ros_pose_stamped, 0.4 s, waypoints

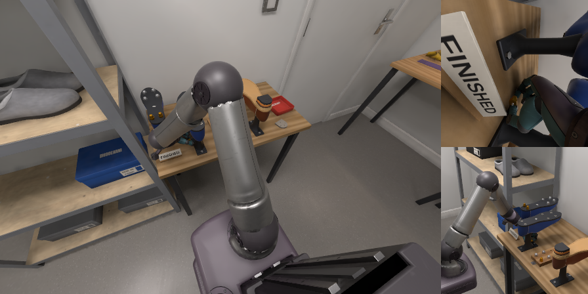R 543 43 5, -6 -70 -72, 99 5 -14, 9, tips 17 29 106, 18 63 108, 7 45 66, -10 42 59, -22 41 54. Base. Camera 11 124 626, 56 -25 -79, -40 -91 0
pose: {position: {x: 0.5428, y: 0.0426, z: 0.0048}, orientation: {x: 0.620, y: 0.688, z: -0.302, w: 0.225}}
gripper: {position: 0.0094}
thumb: {thumb_x: 0.0173, thumb_y: 0.0294, thumb_z: 0.1064}
index: {index_x: 0.0178, index_y: 0.0629, index_z: 0.1084}
middle: {middle_x: 0.0065, middle_y: 0.0445, middle_z: 0.0657}
ring: {ring_x: -0.0097, ring_y: 0.0416, ring_z: 0.0585}
little: {little_x: -0.0215, little_y: 0.0406, little_z: 0.0535}
base: {forward: 0.0000, left: 0.0000, turn_left: 0.000}

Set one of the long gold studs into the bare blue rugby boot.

pose: {position: {x: 0.5386, y: 0.0526, z: 0.0146}, orientation: {x: 0.598, y: 0.717, z: -0.282, w: 0.221}}
gripper: {position: 0.0068}
thumb: {thumb_x: 0.0172, thumb_y: 0.0302, thumb_z: 0.1055}
index: {index_x: 0.0186, index_y: 0.0579, index_z: 0.1063}
middle: {middle_x: 0.0065, middle_y: 0.0437, middle_z: 0.0663}
ring: {ring_x: -0.0097, ring_y: 0.0418, ring_z: 0.0595}
little: {little_x: -0.0212, little_y: 0.0406, little_z: 0.0535}
base: {forward: 0.0000, left: -0.0001, turn_left: 0.000}
